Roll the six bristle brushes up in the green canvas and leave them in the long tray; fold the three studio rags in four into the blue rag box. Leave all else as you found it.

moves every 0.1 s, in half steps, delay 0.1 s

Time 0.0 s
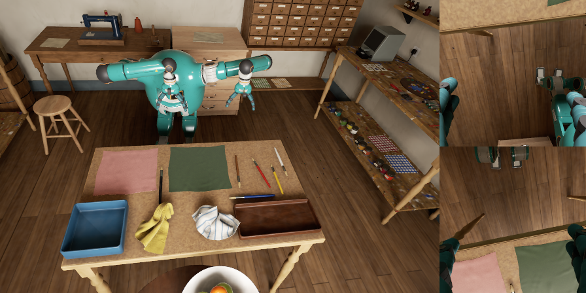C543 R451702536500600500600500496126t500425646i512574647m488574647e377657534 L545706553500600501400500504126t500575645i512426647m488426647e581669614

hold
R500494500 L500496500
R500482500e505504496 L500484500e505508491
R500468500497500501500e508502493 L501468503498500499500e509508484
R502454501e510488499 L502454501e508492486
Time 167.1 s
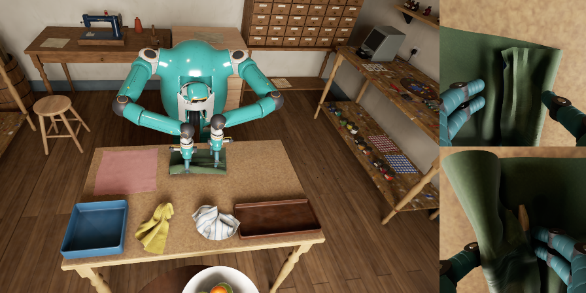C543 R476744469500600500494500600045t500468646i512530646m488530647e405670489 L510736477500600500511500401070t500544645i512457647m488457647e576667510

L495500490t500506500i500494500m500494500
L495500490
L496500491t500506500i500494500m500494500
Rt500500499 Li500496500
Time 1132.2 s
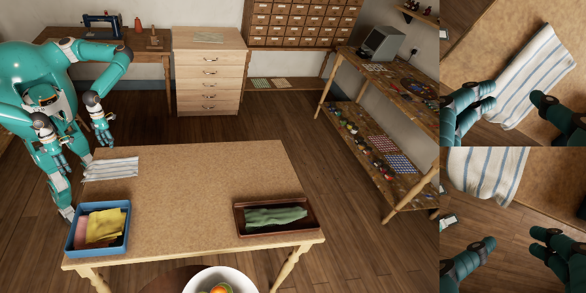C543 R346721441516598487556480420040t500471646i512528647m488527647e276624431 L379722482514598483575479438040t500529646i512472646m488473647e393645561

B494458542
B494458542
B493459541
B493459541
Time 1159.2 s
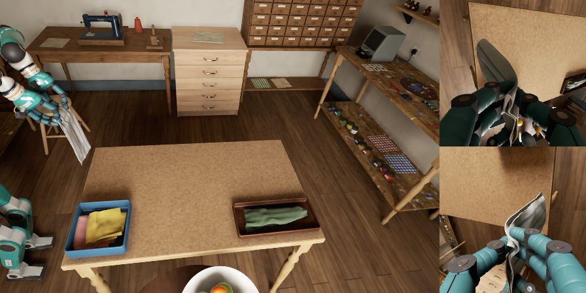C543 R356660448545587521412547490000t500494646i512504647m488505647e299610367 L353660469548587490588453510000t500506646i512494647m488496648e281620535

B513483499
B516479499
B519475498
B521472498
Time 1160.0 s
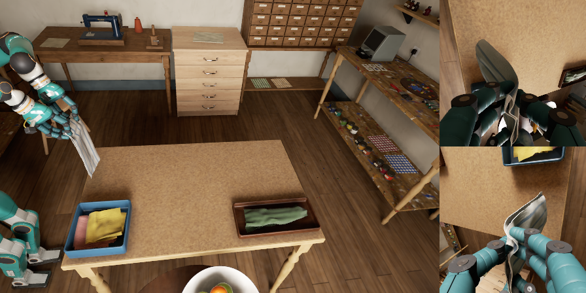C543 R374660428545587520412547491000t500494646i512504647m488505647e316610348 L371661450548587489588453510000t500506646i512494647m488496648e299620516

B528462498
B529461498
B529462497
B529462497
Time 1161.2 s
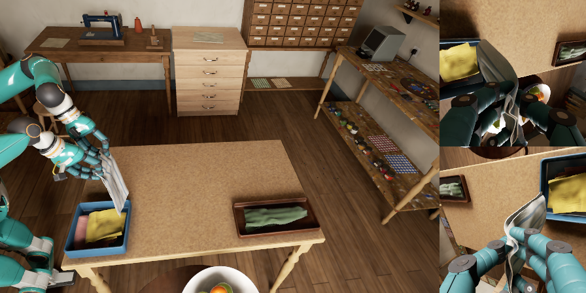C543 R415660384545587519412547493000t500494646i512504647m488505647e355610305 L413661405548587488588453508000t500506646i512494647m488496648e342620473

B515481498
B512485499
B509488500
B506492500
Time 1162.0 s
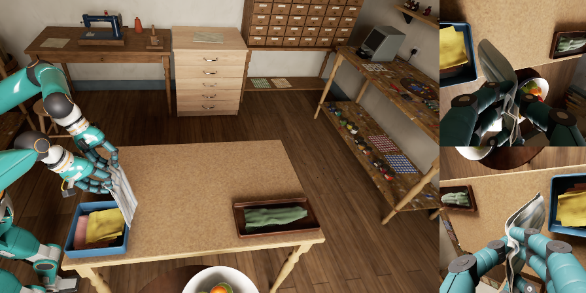C543 R424660373545587519412547494000t500494646i512504647m488505647e364610294 L422661395547587488588453507000t500506646i512494647m488496648e352620463

hold
hold
hold
hold
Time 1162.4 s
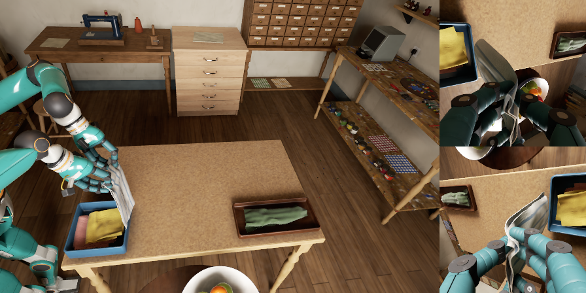C543 R424660373545587519412547494000t500494646i512504647m488505647e364610295 L422661395547587488588453507000t500506646i512494647m488496648e352620463

hold
hold
hold
R492500501 L492500501
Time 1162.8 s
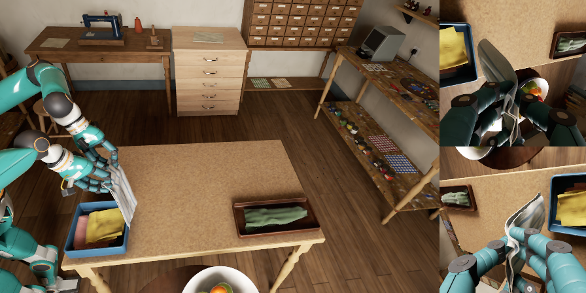C543 R424660373545587519412547494000t500494646i512504647m488505647e364610294 L422661395548587488588453507000t500506646i512494647m488496648e352620463

R482500502500498500500 L482500502500498500500
R473500503500496500500 L473500503
R469502504500496500500 L469500504500498500500
R469504504 L469500504500498500500
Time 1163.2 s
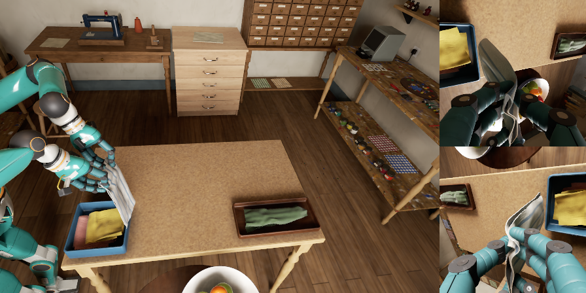C543 R421660374545587520412547493000t500494646i512504647m488505647e363609293 L418661395548587488588453508000t500506646i512494647m488496648e350619465

R469502504500498500500 L470502502500496502500
R471502503 L471502503
R474504499500498502500 L474502499
R476506497 L476504497
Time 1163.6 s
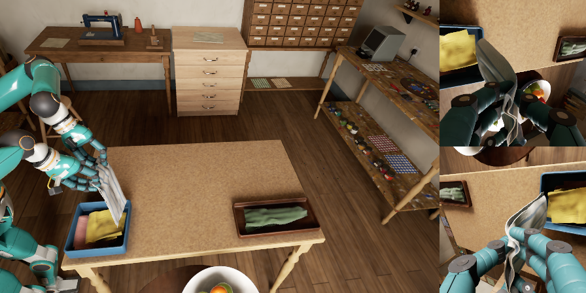C543 R414661375545587521412547491000t500494646i512504647m488505647e362608292 L412661396548587489588453510000t500506646i512494647m488496648e348618468

R480508498 L478506497
R480510498500500502500 L480508498
R480512498 L482512498500500502500
R482514498500500502500 L482514498
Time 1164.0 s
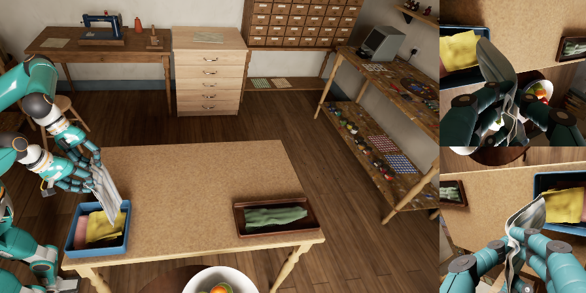C543 R410662374544587521412546490000t500494646i512504647m488505647e361608290 L407662396548587489588453510000t500506646i512494647m488496648e347618469

R486516496 L484516498500500502500
R490516497 L488516499
R492516499 L494518499
R496518500 L496518500
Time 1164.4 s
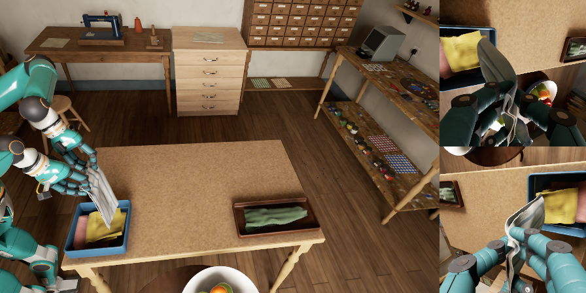C543 R406666374543588521412546490000t500494646i512504647m488505647e361608289 L404666395546588489588454510000t500506646i512494647m488496648e347619470

R498522500 L498520500
R498524500 L498522500
R498524500 L500526500
R500524500e504504504 L500526500
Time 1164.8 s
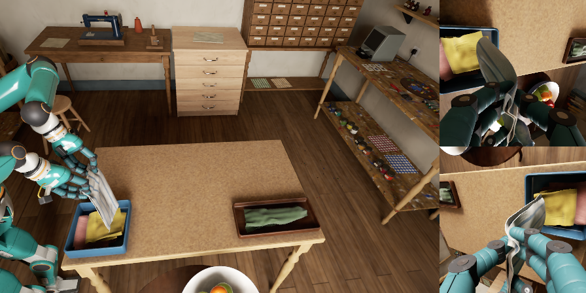C543 R405671374543588521412546490000t500494646i512504647m488505647e362610289 L403671395546588489588454510000t500506646i512494647m488496648e347621471

R500526502e504504504 L500526500
R500526500e506508503 L500526500
R500526500e506508503 L498526500
R498524500 L498524500
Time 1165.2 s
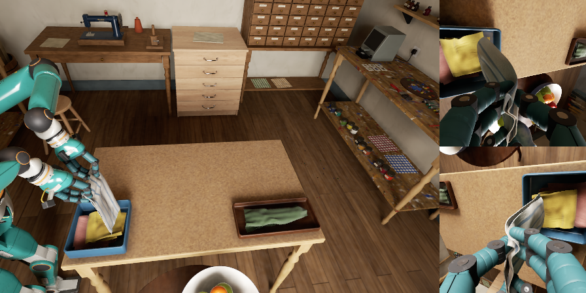C543 R405676374543588521412546490000t500494646i512504647m488505647e363611289 L403675395547588489588454510000t500506646i512494647m488496648e348623471

R498518500 L500518500
R498512500 L498512500
R500506500
L500500500
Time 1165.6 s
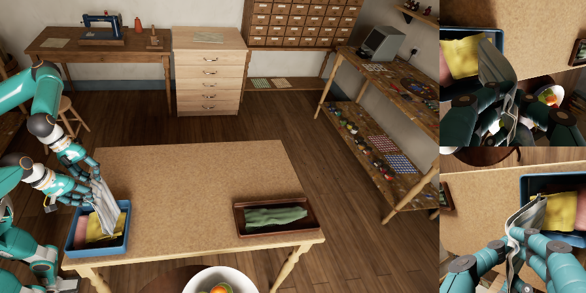C543 R405680374543588521412546490000t500494646i512504647m488505647e364613290 L403680395546588489588455510000t500506646i512494647m488496648e349625472

R500500500
hold
hold
L500502500
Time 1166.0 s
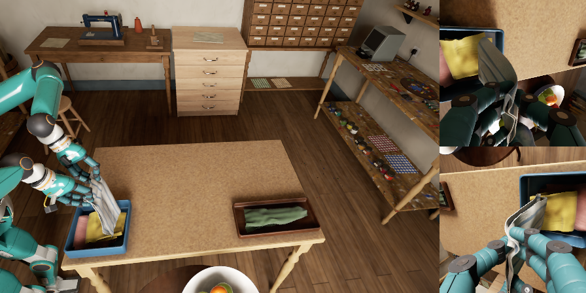C543 R405680374543588521412546490000t500494646i512504647m488505647e364613290 L403680395546588489588454510000t500506646i512494647m488496648e349625472

R496506500500500502500 L496506500
R490512499 L490512499502500502500
R484514498500500502500 L484514498500500504500e498496500
R478512495500500502500 L478512495500500504500
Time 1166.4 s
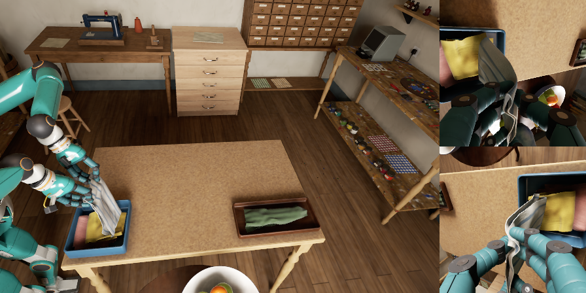C543 R404681374542588521411545490000t500494646i512504647m488505647e364613290 L402681395546588490589455510000t500506646i512494647m488496648e349625472

R476512495500500504500 L476510497500500504500
R476514497499500506500 L476514497500500504500
R478518497499500506500 L478518497500500504500
R478520497499500506500 L478522497499500506500
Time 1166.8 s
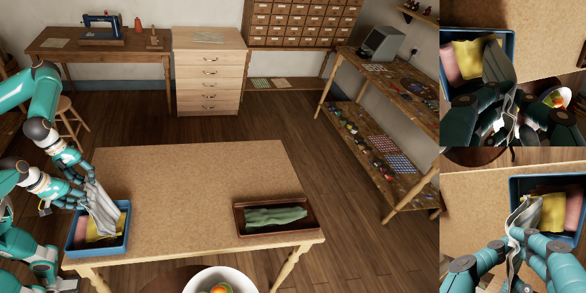C543 R399684373540589521410542490000t500494646i512504647m488505647e364613289 L397684395543589489590458510000t500506646i512494647m488496648e348625472

R478524497499500506500 L478524497499500508500
R478526497499500506500 L476524497499500508500
R476528497499500508500 L476526497499500508500
R476526497499500508500 L478528497499500508500
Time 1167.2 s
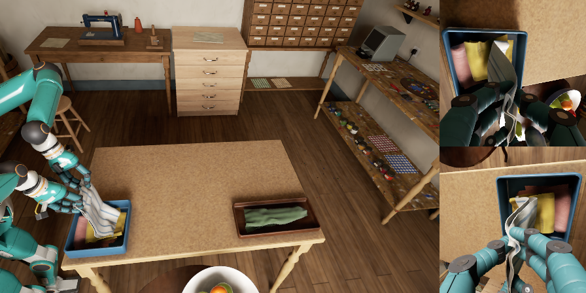C543 R394689373536591520408538490000t500494646i512504647m488505647e365615289 L392689394539591489592462510000t500506646i512494647m488496648e349627473

R478526497497500508500 L478528495499500508500
R478526497497500508500 L478526495499500508500
R478526495499500508500 L478526497499500508500
R480526496499500508500 L478526497499500508500
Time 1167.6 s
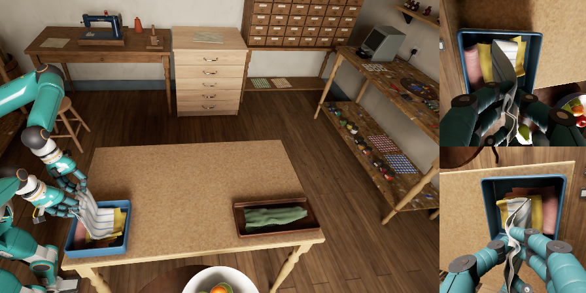C543 R389695372531593519406533489000t500494646i512504647m488505647e367617289 L387695393534593488594467511000t500506646i512494647m488496648e350630473

R480526496499500508500e504506504 L478526497499500508500
R478528497499500510500 L480526498499500508500
R478526497499500510500 L480526498499500510500
R480526498499500510500 L478528497499500510500
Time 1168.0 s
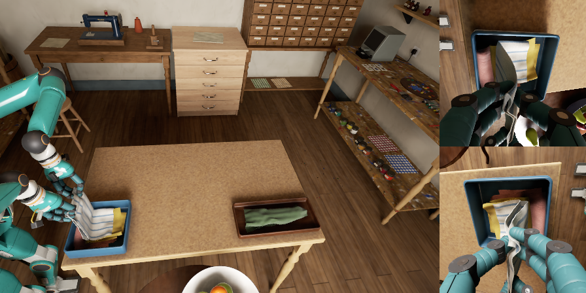C543 R384702371524595518404526489000t500494646i512504647m488505647e368620290 L381701393527595488596474511000t500506646i512494647m488496648e351633473

R480524498499500510500 L480526498499500510500
R482524498499500508500 L482524498499500508500
R484522498499500508500 L484522498499500508500
R484518498499500508500 L486518498499500508500e502504498
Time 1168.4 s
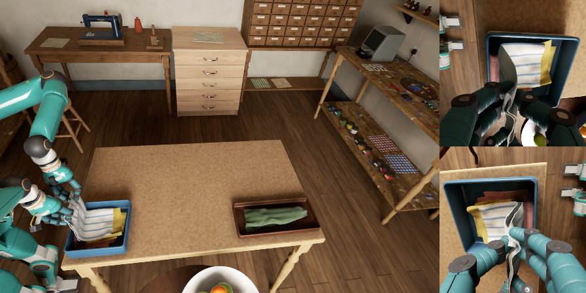C543 R380706371518597518403520489000t500494646i512504647m488505647e369622290 L378706392521597487597480511000t500506646i512494647m488496648e352636473

R488514499499500506500 L488514497499500506500
R490512499500500504500 L490510497
L494508499500500502500
R498502500
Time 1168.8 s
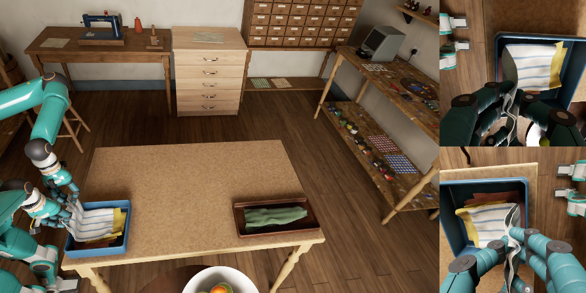C543 R377710371514598517402516489000t500494646i512504647m488505647e370624291 L375710392518598487598484511000t500506646i512494647m488496648e352637472

hold
hold
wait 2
R504502500499500506500 L502500502499500506500
R506502503499500512500 L504502502498500514500
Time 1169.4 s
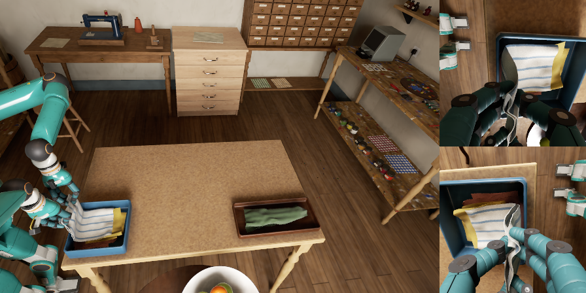C543 R377710371513598517402515489000t500494646i512504647m488505647e370624291 L374710392517598487598485511000t500506646i512494647m488496648e352637472

R507502505498500518500 L506504503496500518500
R507502505498500520500 L508502503496500520500
R507504505497500522500 L508502503498500520500
R509506505498500520500 L508506503498502518500
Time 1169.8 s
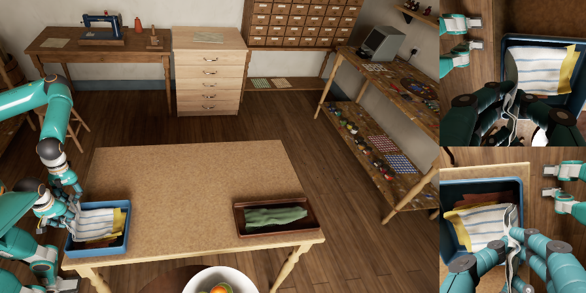C543 R378711371500599516401502489000t500494646i512504647m488505647e371627291 L375710393503599484599499512000t500506646i512495647m488496648e352639473

R512508503498500518500 L510508503498502518500
R514508504498500516500 L514510504498500516500
R518512504498500516500 L516514504498500516500
R519516506498500514500 L519518506498500516500
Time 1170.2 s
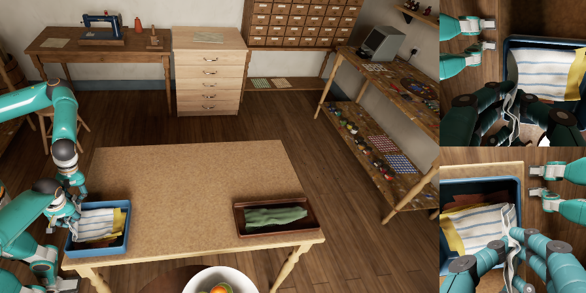C543 R381713372487598514401488489000t500494646i512504647m488505647e373632293 L377712393490598483599512511000t500506646i512495647m488496648e354642471

R521520507498500514500 L521520507498500514500
R521522507498500514500 L522522505498500514500
R524522505498500514500 L524522505499500512500
R524522505499500512500 L526522505499500512500
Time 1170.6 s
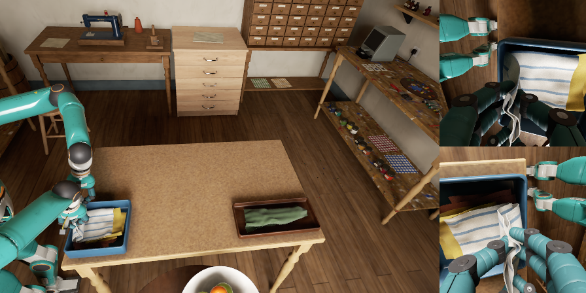C543 R386718373475596513404476489000t500494646i512504647m488505647e376640298 L382717394478596482597524511000t500506646i512495647m488496648e357648468

R523522507499500512500 L523524507499500512500
R521522507499500510500 L522524505499500510500
R522522505499500510500 L522522505499500510500
R522522505499500510500 L522524505499500510500
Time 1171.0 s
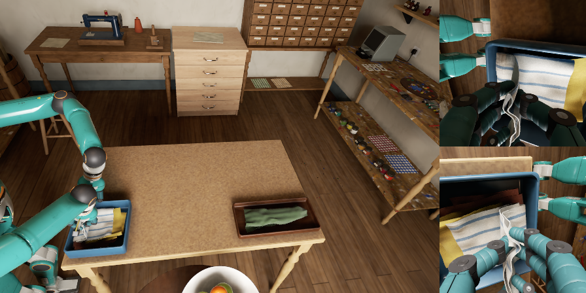C543 R390722374468594512406469489000t500494646i512504647m488505647e377645301 L387722395471594481594531510000t500506646i512495647m488496648e358652465

R524526505499500510500 L521526507499500510500
R524528505499500510500 L522528505499500510500
R524526505499500510500 L522528505499500510500
R524526505499500508500 L522526505499498508500
